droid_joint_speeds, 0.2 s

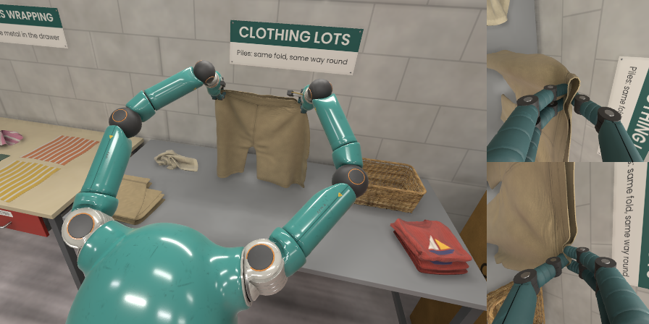R joints 135 71 -62 69 -100 67 -155, 740 -267 458, 86 19 -47, 48 1 88, 0, tips 0 -6 146, 12 2 147, -12 5 147. L joints 154 42 -86 54 -103 73 48, 742 66 464, 85 1 -53, 53 -1 85, 0, tips 0 7 147, 12 -6 148, -12 -5 148. Torso joints 358. Base. Camera -359 -259 828, 84 17 -52, 22 -97 4

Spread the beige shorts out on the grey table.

[-0.33, 0.30, 0.08, 0.49, 0.30, 0.00, 0.15, 1.00, 0.000, 0.000, 0.000, 0.000, 0.000, 0.000, 0.000, 0.000, 0.000, -0.13, 0.27, -0.01, 0.69, 0.06, 0.18, 0.39, 1.00, 0.000, 0.000, 0.000, 0.000, 0.000, 0.000, 0.000, 0.000, 0.000, 0.000, 0.000, 0.000, 0.00]
